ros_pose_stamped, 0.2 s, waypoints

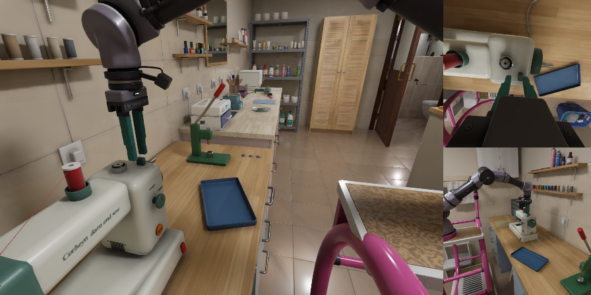R 193 635 306, 0 0 -100, 100 0 0, 26. Camera -200 332 499, 89 25 -37, 26 -97 -2
pose: {position: {x: 0.1934, y: 0.6349, z: 0.3062}, orientation: {x: 0.707, y: 0.707, z: 0.000, w: 0.000}}
gripper: {position: 0.0262}

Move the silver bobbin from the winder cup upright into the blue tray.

pose: {position: {x: 0.1804, y: 0.6479, z: 0.3118}, orientation: {x: 0.709, y: 0.705, z: -0.002, w: 0.001}}
